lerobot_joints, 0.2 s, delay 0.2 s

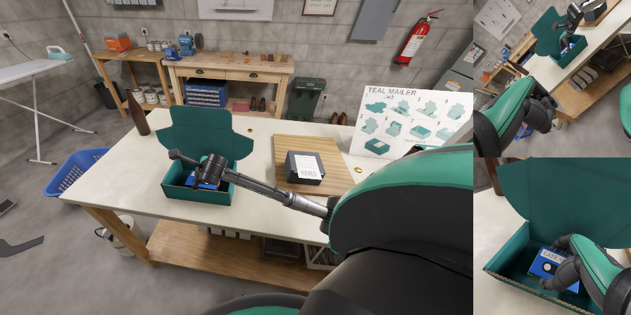R joints 20 32 -38 114 3 -79 91, 499 -131 958, 26 33 -91, 78 -62 0, 67, tips 15 6 124, 21 89 126, 3 88 126, -12 88 121, -28 86 109. L joints -11 50 30 136 86 -87 -21, 330 268 1121, 6 -7 -100, -64 76 -9, 0, tips 21 -44 80, 17 -48 125, 6 -43 74, -10 -40 66, -23 -38 59. Torso joints 375. Base. Head -30 42. Camera 81 -42 1439, 63 -37 -68, -50 -87 1
{"right_j1.pos": 19.8, "right_j2.pos": 31.7, "right_j3.pos": -37.9, "right_j4.pos": 113.5, "right_j5.pos": 2.8, "right_j6.pos": -79.3, "right_j7.pos": 90.8, "right_grip.pos": 70, "right_thumb_x.pos": 15.3, "right_thumb_y.pos": 6.0, "right_thumb_z.pos": 124.3, "right_index_x.pos": 21.5, "right_index_y.pos": 88.6, "right_index_z.pos": 125.6, "right_middle_x.pos": 3.4, "right_middle_y.pos": 88.3, "right_middle_z.pos": 126.1, "right_ring_x.pos": -11.9, "right_ring_y.pos": 87.9, "right_ring_z.pos": 121.2, "right_little_x.pos": -28.3, "right_little_y.pos": 86.3, "right_little_z.pos": 109.5, "left_j1.pos": -11.0, "left_j2.pos": 49.6, "left_j3.pos": 30.5, "left_j4.pos": 136.1, "left_j5.pos": 85.7, "left_j6.pos": -87.3, "left_j7.pos": -21.2, "left_grip.pos": 0, "left_thumb_x.pos": 21.2, "left_thumb_y.pos": -44.3, "left_thumb_z.pos": 80.1, "left_index_x.pos": 17.1, "left_index_y.pos": -48.1, "left_index_z.pos": 124.6, "left_middle_x.pos": 5.9, "left_middle_y.pos": -43.5, "left_middle_z.pos": 74.3, "left_ring_x.pos": -10.0, "left_ring_y.pos": -40.2, "left_ring_z.pos": 66.1, "left_little_x.pos": -22.5, "left_little_y.pos": -38.4, "left_little_z.pos": 59.5, "t1.pos": 375.0, "forward.pos": 0.0, "left.pos": 0.0, "turn_left.pos": 0.0, "pan.pos": -30.1, "tilt.pos": 42.0}

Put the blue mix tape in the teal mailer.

{"right_j1.pos": 19.8, "right_j2.pos": 31.7, "right_j3.pos": -37.8, "right_j4.pos": 113.3, "right_j5.pos": 3.1, "right_j6.pos": -79.4, "right_j7.pos": 90.6, "right_grip.pos": 81, "right_thumb_x.pos": 15.3, "right_thumb_y.pos": -0.2, "right_thumb_z.pos": 124.3, "right_index_x.pos": 21.5, "right_index_y.pos": 93.0, "right_index_z.pos": 125.4, "right_middle_x.pos": 3.4, "right_middle_y.pos": 92.5, "right_middle_z.pos": 125.8, "right_ring_x.pos": -11.9, "right_ring_y.pos": 92.3, "right_ring_z.pos": 121.2, "right_little_x.pos": -27.3, "right_little_y.pos": 91.2, "right_little_z.pos": 108.3, "left_j1.pos": -11.0, "left_j2.pos": 49.6, "left_j3.pos": 30.5, "left_j4.pos": 136.1, "left_j5.pos": 85.7, "left_j6.pos": -87.3, "left_j7.pos": -21.1, "left_grip.pos": 0, "left_thumb_x.pos": 21.7, "left_thumb_y.pos": -44.1, "left_thumb_z.pos": 80.5, "left_index_x.pos": 17.6, "left_index_y.pos": -48.1, "left_index_z.pos": 124.3, "left_middle_x.pos": 6.0, "left_middle_y.pos": -43.8, "left_middle_z.pos": 74.8, "left_ring_x.pos": -9.9, "left_ring_y.pos": -40.2, "left_ring_z.pos": 66.0, "left_little_x.pos": -22.5, "left_little_y.pos": -38.4, "left_little_z.pos": 59.4, "t1.pos": 375.0, "forward.pos": 0.0, "left.pos": 0.0, "turn_left.pos": 0.0, "pan.pos": -30.0, "tilt.pos": 42.0}
